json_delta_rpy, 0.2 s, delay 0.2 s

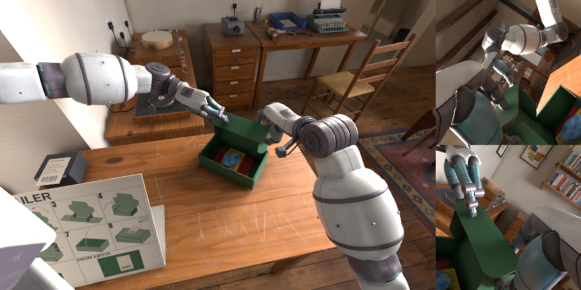R 675 125 976, 27 29 -92, 62 68 40, 29, tips 21 25 153, 22 94 154, 9 54 92. L 652 292 975, 34 -56 -76, 21 83 -52, 30, tips 21 -24 153, 21 -94 155, 9 -54 93. Base. Head 29 48. Camera 187 38 1437, 58 32 -75, 48 -88 0

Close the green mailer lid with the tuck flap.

{"right": {"position": {"x": -18.8, "y": -0.8, "z": -11.8}, "rotation": {"roll": 1.7, "pitch": -5.7, "yaw": 3.2}, "grip": 0.25}, "left": {"position": {"x": -16.8, "y": -0.4, "z": -16.7}, "rotation": {"roll": 4.8, "pitch": -4.4, "yaw": -2.1}, "grip": 0.23, "index": {"index_x": 0.0, "index_y": 0.9, "index_z": 0.1}}}
